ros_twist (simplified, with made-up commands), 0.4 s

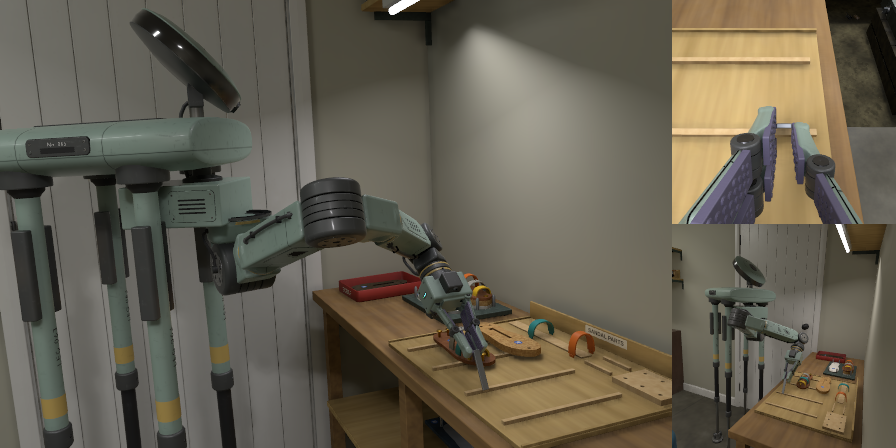R 671 -95 881, 34 -69 -64, -89 -45 0, 12. Base. Camera 590 -1091 1259, -15 98 -15, 99 14 -6

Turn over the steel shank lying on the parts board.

twist: {linear: {x: -0.029, y: 0.057, z: -0.010}, angular: {x: 0.00, y: 0.00, z: 0.00}}
gripper: {position: 0.009}
cmd_vel: {linear: {x: 0.000, y: 0.000}, angular: {z: 0.000}}
